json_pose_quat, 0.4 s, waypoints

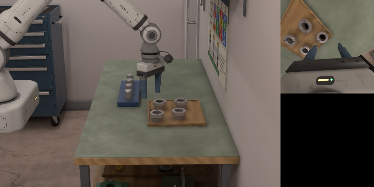R 620 67 128, -1 -1 -100, -61 -79 1, 72. Base. Camera 623 -1590 703, -2 94 -33, 100 2 -2
{"arm": {"position": [0.620, 0.067, 0.128], "rotation": [0.004, 0.946, -0.323, -0.002], "gripper": 0.072}, "base": [0.000, 0.000, 0.000]}

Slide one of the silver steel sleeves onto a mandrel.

{"arm": {"position": [0.636, 0.081, 0.099], "rotation": [0.000, 0.928, -0.372, 0.001]}}
